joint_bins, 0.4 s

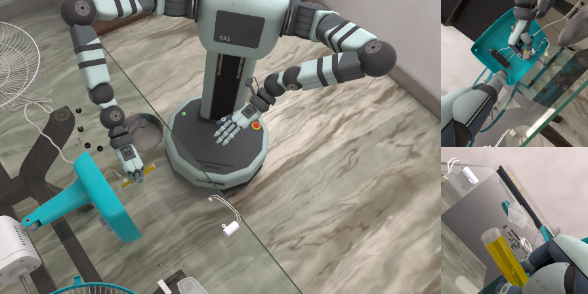R joints 114 51 30 101 -8 5 -82, 574 -221 57, 30 16 -94, 74 58 34, 0, tips 14 35 103, 15 42 104, 5 39 52, -9 36 47. L joints 121 33 44 144 15 49 -50, 386 34 101, 23 -18 -96, -74 60 -29, 24, tips 47 -87 62, 23 -122 80, 4 -126 89, -15 -121 82. Torso joints 638. Camera 1059 -27 1133, -51 3 -86, -13 99 11

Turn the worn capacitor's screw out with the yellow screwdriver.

81 144 139 121 44 129 101 0 128 128 128 128 128 128 128 128 128 128 128 128 128 128 128 128 128 128 128 76 128 128 128 128 128 128 128 128 128 128 128 128 128
